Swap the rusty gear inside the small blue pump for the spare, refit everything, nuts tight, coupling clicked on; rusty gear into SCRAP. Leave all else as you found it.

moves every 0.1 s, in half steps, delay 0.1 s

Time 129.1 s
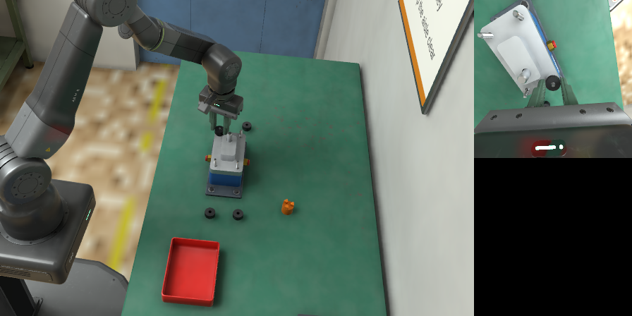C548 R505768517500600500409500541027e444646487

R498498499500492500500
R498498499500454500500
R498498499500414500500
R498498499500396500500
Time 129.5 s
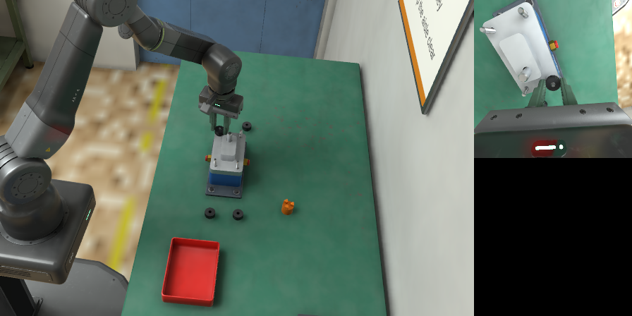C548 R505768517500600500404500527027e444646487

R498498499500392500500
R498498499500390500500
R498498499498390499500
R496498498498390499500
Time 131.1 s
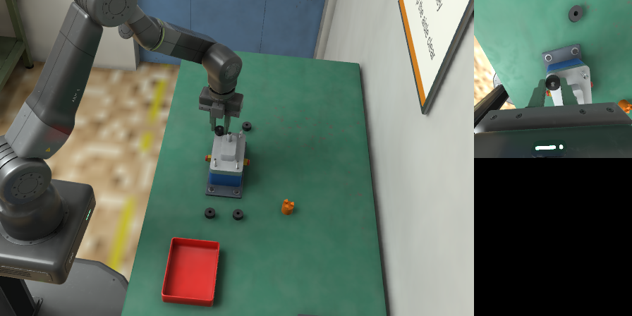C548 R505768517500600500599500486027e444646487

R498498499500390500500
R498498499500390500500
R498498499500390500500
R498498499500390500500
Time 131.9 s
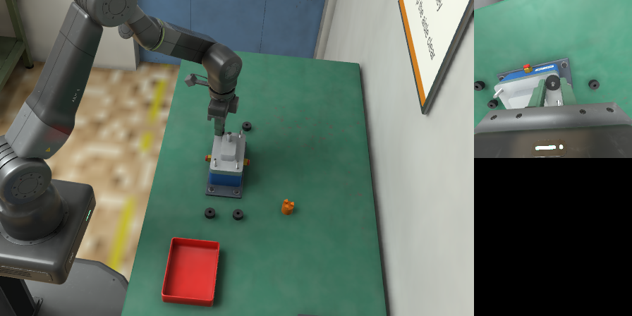C548 R505768517500600500520500598027e444646487

hold
R498498499500500500510
R498498499500500500508
hold
hold
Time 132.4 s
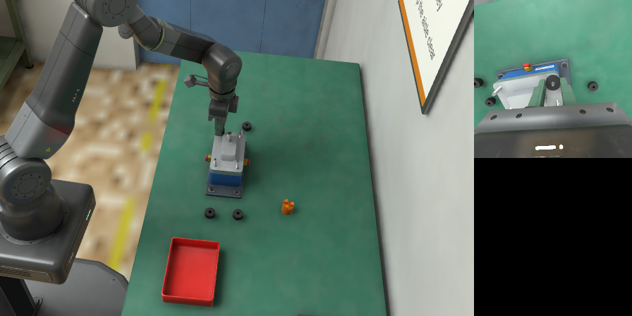C548 R505768517500600500518500598027e444646487

hold
R497498496
R497498496500508500500
R499496497500546500500
R498494499500588500500
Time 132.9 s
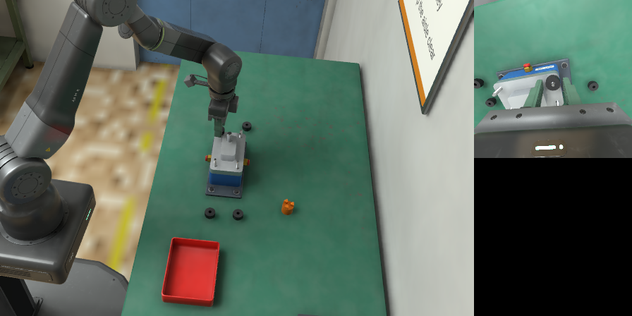C548 R505768517500600500521500598037e444646487

R498492499501606498500
R496490498501608498500
R497492496500608500500
R499492497502610501500
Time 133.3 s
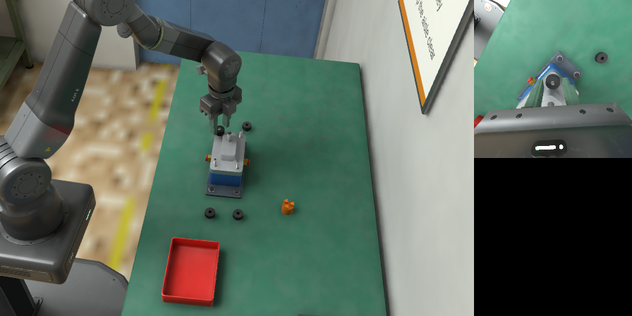C548 R505767517501600500580499559035e443645487

R498494499502610501500
R498496499500610500500
R498500499500608500500
R498500499500608500500
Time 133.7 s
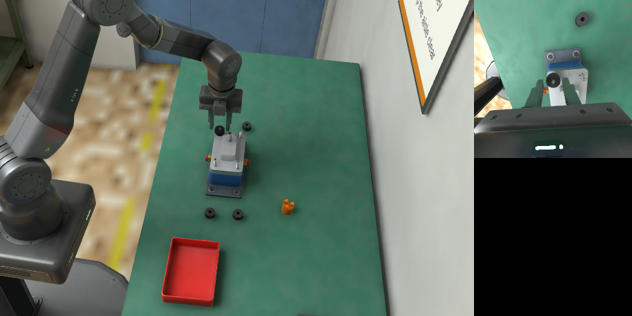C548 R505766517500600500598500481035e443645486

R499498497500610500500
R499498497500610500500
R498498499502608501500
R498498499503608499500
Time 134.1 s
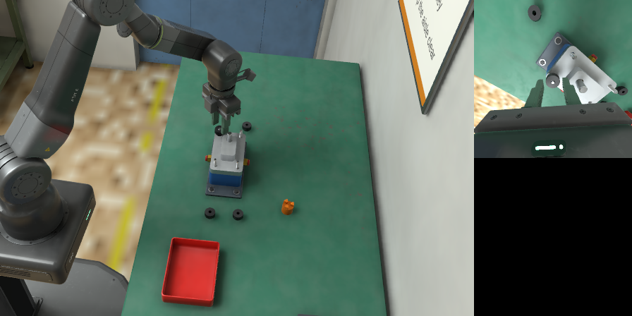C548 R505766517500600500553500415035e443645486

R496498498501610498500
R496498498500610500500
R498498499500610500500
R499500497500608500500
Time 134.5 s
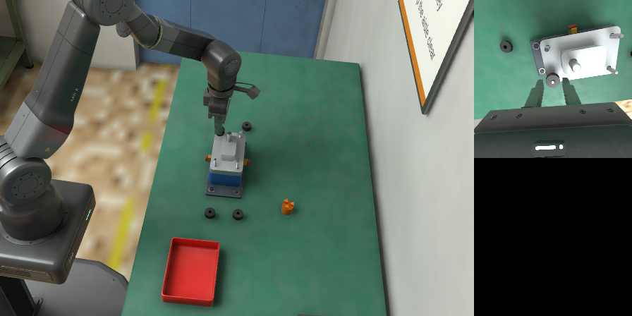C548 R505766517500600500473500404035e443645486

R499502497502608501500
R499504497503610499500
R498506499501610498500
R496506498500608500500
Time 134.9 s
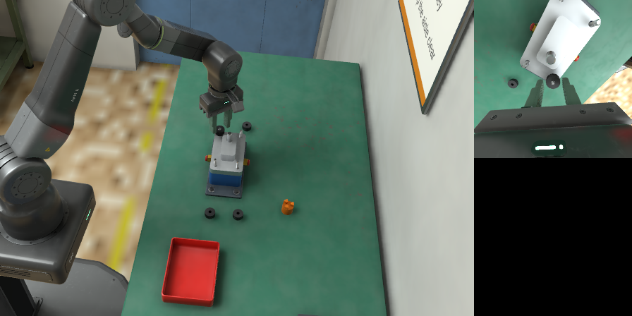C548 R505766517500600500411500454035e443645486

R496506498500608500500
R499504497500602500500
R498502499500564500500
hold
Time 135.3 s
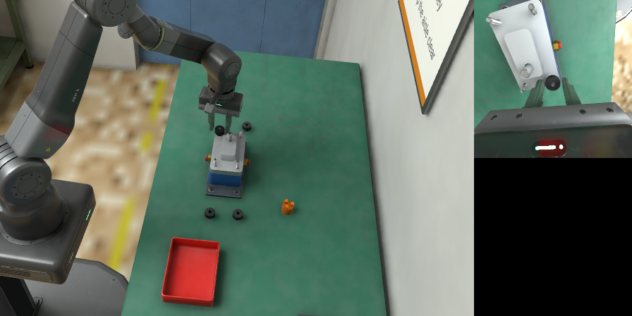C548 R505768517500600500405500532035e444646487

hold
R499498497501500498500
hold
hold
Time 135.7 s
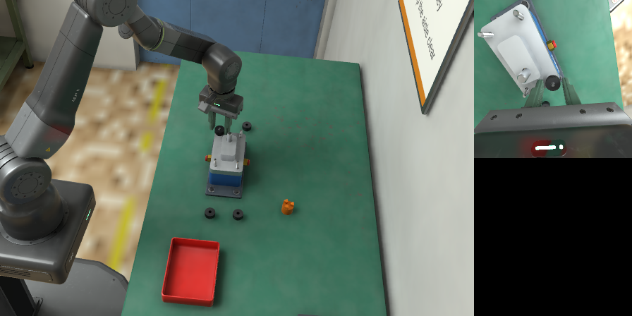C548 R505768517500600500409500541035e444646487

R498498499500500500466
hold
hold
hold
hold
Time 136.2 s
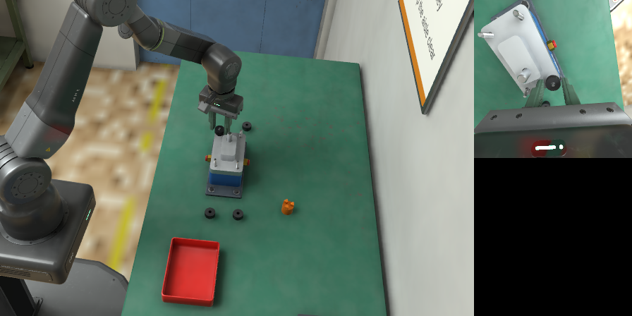C548 R505768517501600500409501541028e444646487

hold
R498498499500492500500
R498498499500454500500
R498498499500414500500
R498498499500394500500
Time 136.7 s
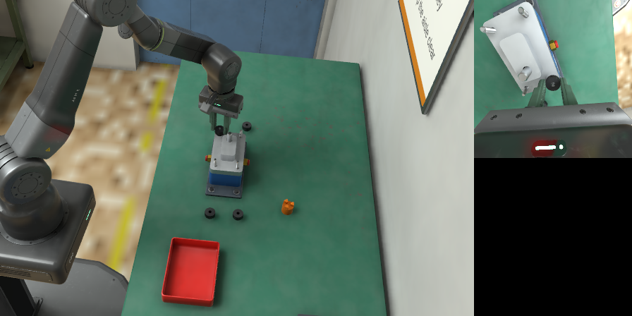C548 R505768517501600500404501527027e444646487

R498498499500392500500
R498498499499392502500
R498498499500390500500
R498498499500390500500
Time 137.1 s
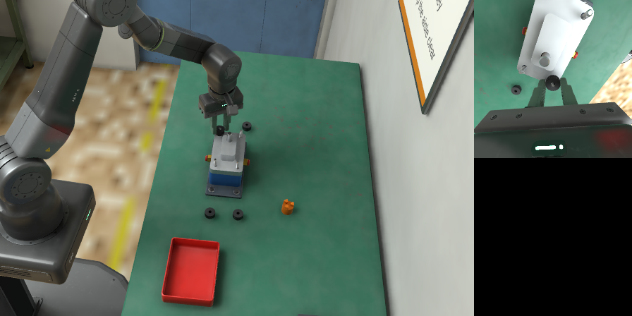C548 R505768517500600500413500450027e444646487

R498498499500390500500
R498498499500390500500
R498496499498392499500
R498496499498392499500
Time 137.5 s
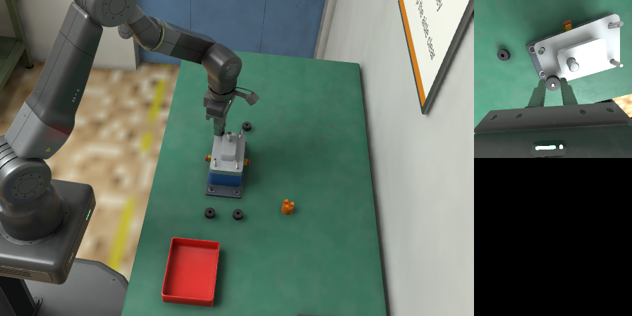C548 R505768517500600501479501402027e444646487

R498496499500390500500
R498496499500390500500
R498496499498390499500
R498496499500390500500
